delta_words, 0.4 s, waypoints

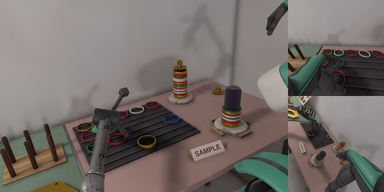R 446 142 713, 1 100 0, -81 1 58, 96, tips 15 -12 123, 21 106 124, 4 106 125, -13 107 122, -28 104 102. L -145 445 712, 32 82 48, 78 7 -63, 86, tips 15 4 124, 24 -97 126, 7 -97 125, -10 -40 66, -21 -39 59. Base. Camera 507, -4 41 91, 100 9 0

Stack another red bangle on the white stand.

R right 0 L down 34 near 2 close 1i500499500r500499500l500500500
